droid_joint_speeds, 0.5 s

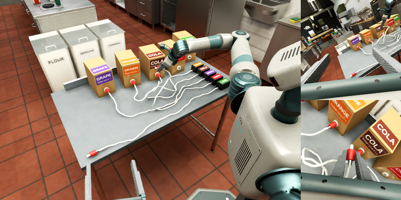R joints 88 105 -86 128 -125 77 47, 428 -675 181, 44 -44 -78, -41 -87 27, 24. L joints 29 22 3 128 -91 75 -36, 548 103 312, 34 -94 -7, -91 -31 -28, 128. Torso joints 711. Base. Camera 391 415 881, 7 -74 -67, -100 -8 -2

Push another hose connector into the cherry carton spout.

[-0.10, 0.27, -0.37, -0.08, -0.40, -0.18, 0.30, 1.00, -0.01, 0.00, 0.00, 0.00, 0.00, 0.00, -0.01, 0.00, 0.005, 0.000, 0.000, 0.000]
